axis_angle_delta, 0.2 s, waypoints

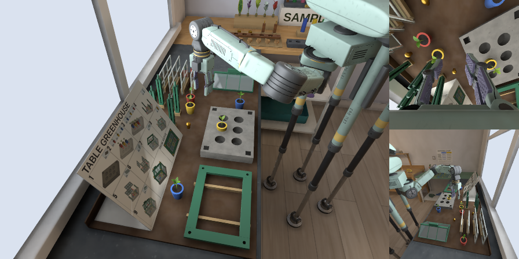R 639 -165 165, 0 1 -100, -54 84 1, 51. Base. Camera 939 649 750, -22 -69 -69, -94 33 -2

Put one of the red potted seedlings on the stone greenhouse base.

position: 2.0 -9.0 -2.2; rotation: -0.06 -0.09 0.99 6.5
base: 0.0 0.0 0.0
